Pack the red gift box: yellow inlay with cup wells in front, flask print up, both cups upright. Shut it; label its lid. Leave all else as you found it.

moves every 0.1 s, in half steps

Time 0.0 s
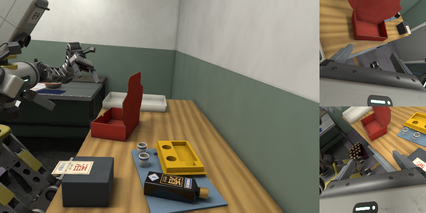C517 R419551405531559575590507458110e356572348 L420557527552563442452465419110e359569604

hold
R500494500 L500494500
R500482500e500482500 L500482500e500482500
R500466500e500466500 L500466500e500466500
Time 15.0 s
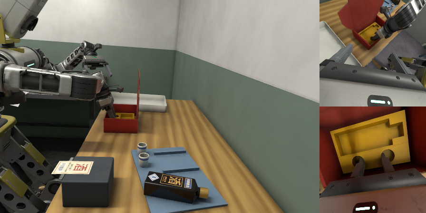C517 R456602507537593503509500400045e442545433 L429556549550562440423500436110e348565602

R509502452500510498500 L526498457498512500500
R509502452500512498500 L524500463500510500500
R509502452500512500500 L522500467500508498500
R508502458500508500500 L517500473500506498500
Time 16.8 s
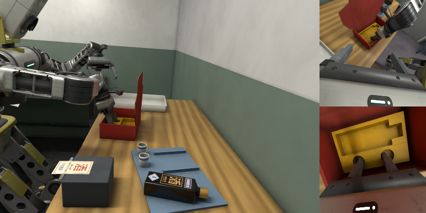C517 R458599492538593499497500400055e443544421 L436556538543562435417500445110e360562603

R502428496500498500500
R502408492498494500500
R503418474492482502504
R509446450486466501500
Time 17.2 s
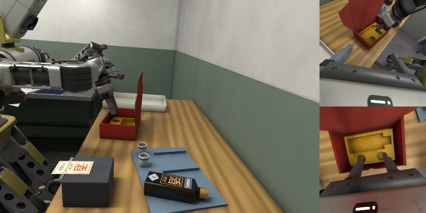C517 R459582488538593499508496400059e443534418 L436556538543562435417500445110e360562603

R513474437482454501506
R514490433480450503500
R514496435478452503503
R514496435478452503500
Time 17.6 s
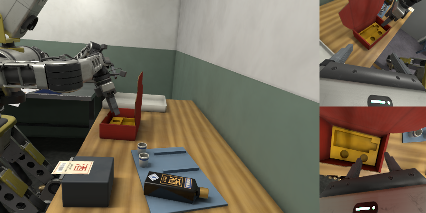C517 R462579473537593498543481412065e440531403 L436556538543562435417500445110e360562603

R511496437480450503503
R513496439480450503500
R513496439478450501503
R515498437478450501500
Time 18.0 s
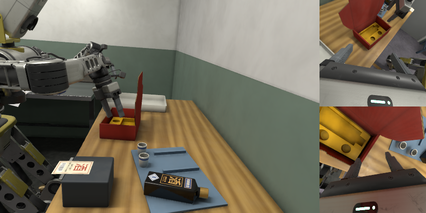C517 R465578459536593497573470439071e435530391 L436556538543562435417500445110e360562603

R518498435480450503500
R520498435480450503500
R522500433478450503505
R526500433478452503500
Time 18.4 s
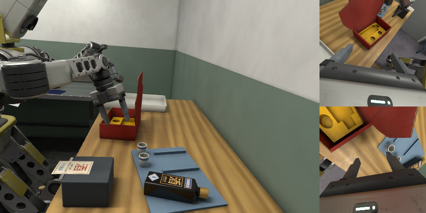C517 R470578445535594496590465475076e428530379 L436556538543562435417500445110e360562603

R532500432480452501500
R534502430480450501500
R536504430478450503503e470498468
R542504430478450503500e473496475
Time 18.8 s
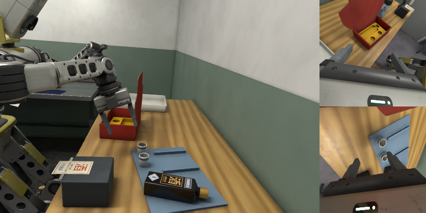C517 R478579429535593495593466516079e421530371 L436556538543562435417500445110e360562603

R546504430480450503500
R548506428480450503500
R552508429478450501500
R556510431478450501500
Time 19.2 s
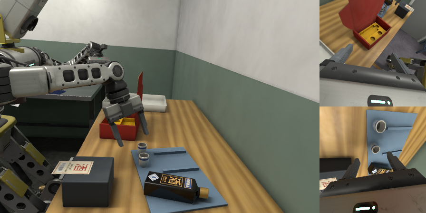C517 R489580413536593494580473554079e417531367 L436556538543562435417500445110e360562603

R558510431478450503500
R560510431480450503500
R562510431480450501500
R562510431478450501500
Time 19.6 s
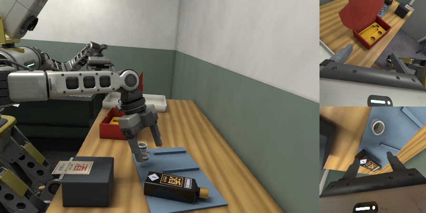C517 R503583398537593493554484583079e418532368 L436556538543562435417500445110e360562603

R562510431478450503500
R562512431480450503500
R553510441484458501500
R538506460488472499500
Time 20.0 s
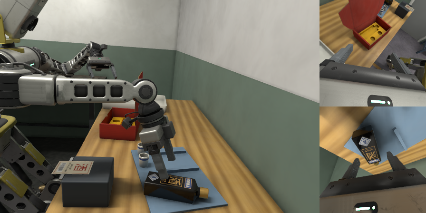C517 R515585384537593494524497597079e423534373 L436556538543562435417500445110e360562603

R523502477492484500500
R511500491496492500500
hold
R500500500
hold
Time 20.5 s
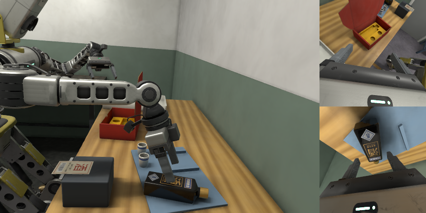C517 R517585382538592493518500598079e425534375 L436556538543562435417500445110e360562603

hold
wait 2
R502524502
R504548502498498500500
R504554502
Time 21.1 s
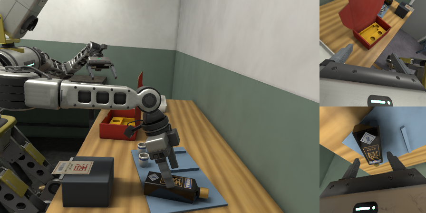C517 R518590382538592493518500598079e425536375 L436556538543562435417500445110e360562603

R502542502
R500524500
hold
hold
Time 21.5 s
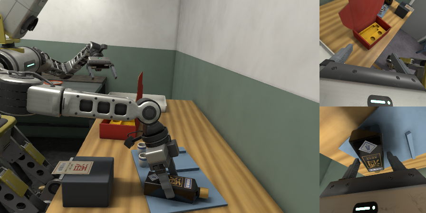C517 R518596383538592493518500598079e426539376 L436556538543562435417500445110e360562603

R500498500500500500461
hold
hold
hold
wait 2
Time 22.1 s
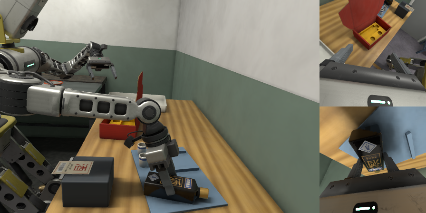C517 R518596383538592493518500598058e426539376 L436556538543562435417500445110e360562603

R500468502e498480498 Le500498500
R496438506500502498500
R477428527502510498500
R451438551502518498500
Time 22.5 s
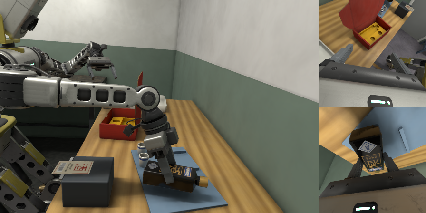C517 R515587385538592492521500598058e424534374 L436556538543562435417500445110e360562603

R436456567502524498500
R430472572502528498500 L500500502
R428482576502530498500
R426482578504528498500
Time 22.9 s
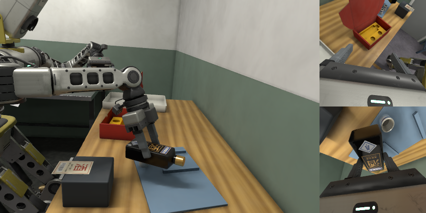C517 R501580400537592485540499592058e419530369 L436556538543562435417500445110e360562603

R426480578504528498500
R428482576502530500500
R430482580502530500500e521482523
R431482584504530498500e526478531
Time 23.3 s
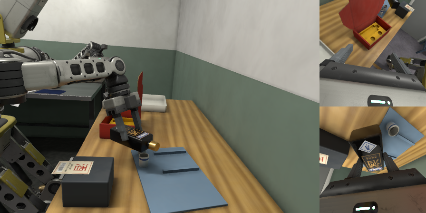C517 R484576417534592479559497580058e421528372 L436556538543562435417500445110e360562603

R435486589504532498500
R443490591502534498500
R451492596502534498500
R457494598502534498500
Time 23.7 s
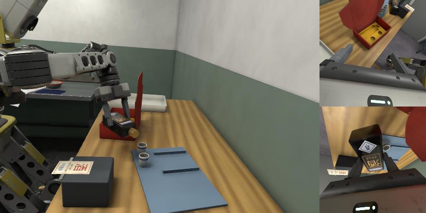C517 R472574437529592473578494563058e430524384 L436556538543562435417500445110e360562603

R464496602502534498500e545476595
R476500605502536496500e536462604
R488504604502536496500e528462614
R498506604502536496500e522480615
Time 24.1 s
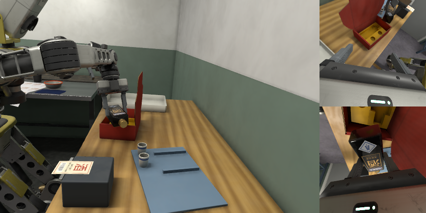C517 R466575459522592467592492539058e439518407 L436556538543562435417500445110e360562603

R506510604502536496500e516500617
R513512603502534496500
R515512601502532496500
R513512597500532496500
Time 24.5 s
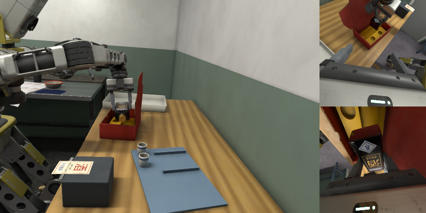C517 R468578482515592463599489513058e440520433 L436556538543562435417500445110e360562603

R510510575500524498500
R507504548502516498500
R505500522
R504498508500502498500
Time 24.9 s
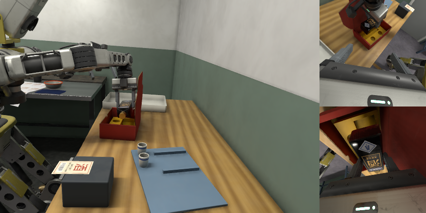C517 R469579494511592462599488499058e438524448 L436556538543562435417500445110e360562603

R502498502
hold
hold
hold
hold
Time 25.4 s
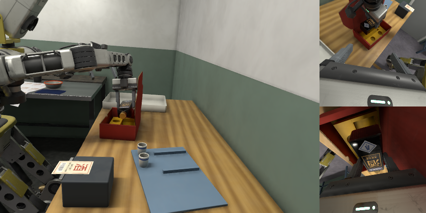C517 R470580495511592462599487499058e438524448 L436556538543562435417500445110e360562603

R504522498500500502500
R508546496
R506552496
R502542498
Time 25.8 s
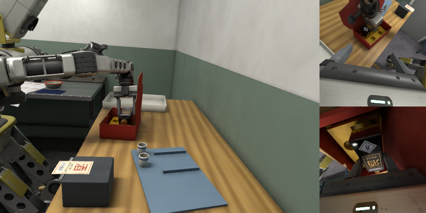C517 R471589494510592462599488499058e438528449 L436556538543562435417500445110e360562603

R500528500500500502500
R498518500
R500512502500502502500
R500512502500500502500
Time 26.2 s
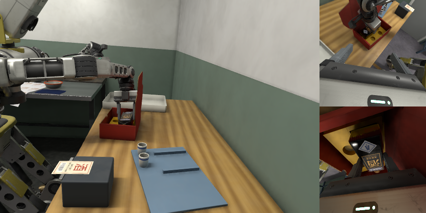C517 R471594494508592462600490498058e438532449 L436556538543562435417500445110e360562603

R500512502500500506500
R500512502500500508500
R500506500500500506500
R500502500
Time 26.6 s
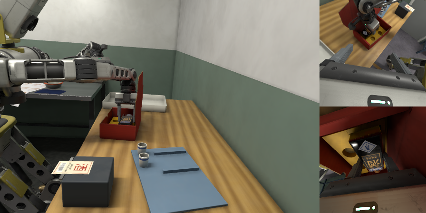C517 R471596494504592461600495498058e438534451 L436556538543562435417500445110e360562603

hold
hold
R500502500500500500510
hold
hold
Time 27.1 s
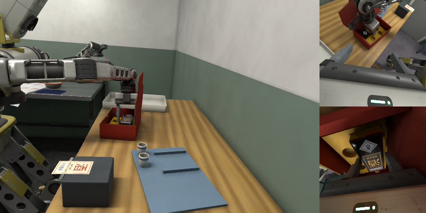C517 R471597494504592461600495498068e438534451 L436556538543562435417500445110e360562603

R500500500
R498482500500500496500
R494452500501500488500
R486430491503504486500
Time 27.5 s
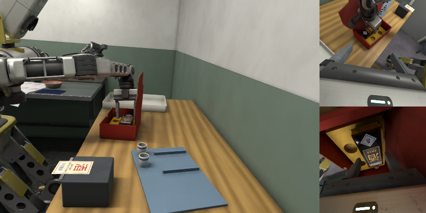C517 R470590494509592462599489498068e438531449 L436556538543562435417500445110e360562603

R477420477504508492500
R476436453510518493497
R480468423519530491500
R483490403523538489495
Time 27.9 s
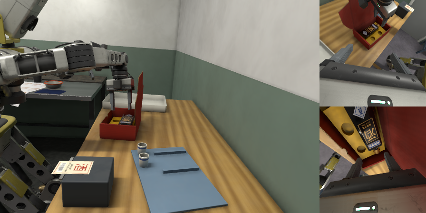C517 R466579481511595470596483480062e441521432 L436556538543562435417500445110e360562603

R483498397525540489500
R485500399527540487500
R487500399527540487500
R489500399525542489495e453506365
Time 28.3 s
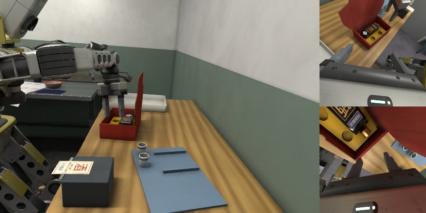C517 R463578459513598487584481448057e437521400 L436556538543562435417500445110e360562603

R495500400525542487500e441510373
R505502402527542487500e432520384
R519506407527544487500e429526400
R542512422527544487497
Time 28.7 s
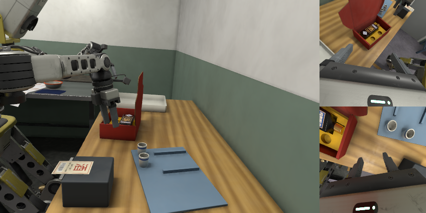C517 R466579438521598502560488421054e423525374 L436556538543562435417500445110e360562603

R569520446525540487500
R590526471521534489500
R598530495517526491500
R590526509512520493500
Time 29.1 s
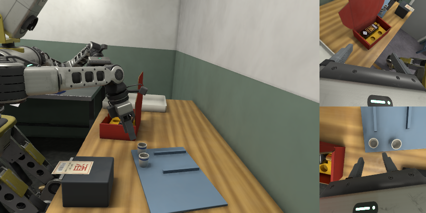C517 R485585433530595510538498408054e421531371 L436556538543562435417500445110e360562603

R569520512508514494500
R546512508504508494500
R522504505
R506500504
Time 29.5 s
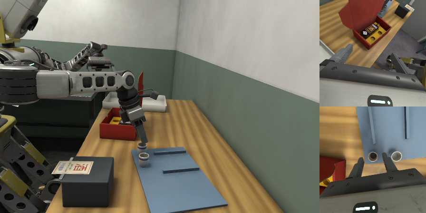C517 R493587434533594511533500406054e425532376 L436556538543562435417500445110e360562603

R500500502500500500500
hold
R500500500
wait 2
R500518502
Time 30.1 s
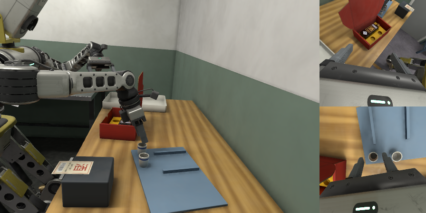C517 R493588434533594512533500406054e425532376 L436556538543562435417500445110e360562603

R500536502e502504502
R502544500
R502536500
R500524500
